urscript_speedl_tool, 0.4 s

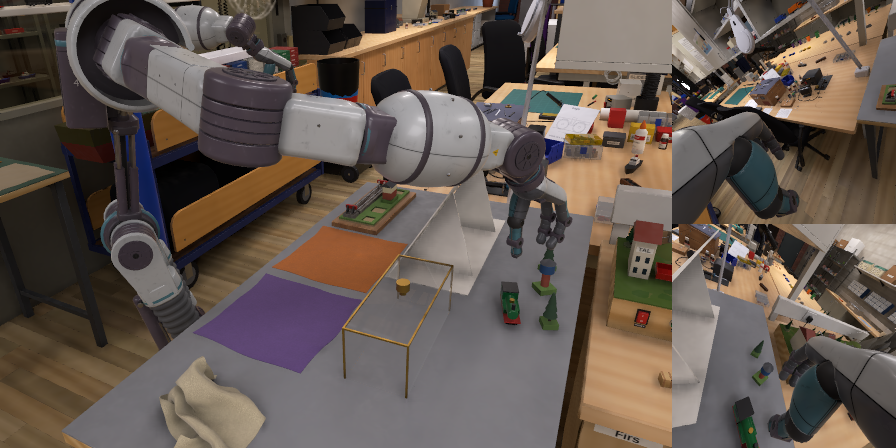R 371 489 898, 0 100 0, 88 0 48, 59, tips 22 18 153, 33 98 155, 9 97 155. L -207 378 1847, 0 100 0, -90 0 -44, 35, tips 21 -20 153, 21 -96 155, 9 -54 93. Base. Camera 1506, -1 44 90, 100 3 0

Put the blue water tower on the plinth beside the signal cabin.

speedl(in_tool([0.022, 0.108, 0.039, 0.00, 0.00, 0.11]), a=5) # right
rq_move(130) # right
set_thumb([0.000, 0.000, 0.000]) # right
set_index([0.000, -0.003, 0.000]) # right
set_middle([0.000, 0.000, 0.000]) # right
speedl(in_tool([0.000, 0.000, 0.000, 0.00, 0.00, 0.00]), a=5) # left
rq_move(180) # left
set_thumb([0.000, 0.000, 0.000]) # left
set_index([0.000, 0.000, 0.000]) # left
set_middle([0.000, 0.000, 0.000]) # left
set_base([0.000, 0.000, 0.000])
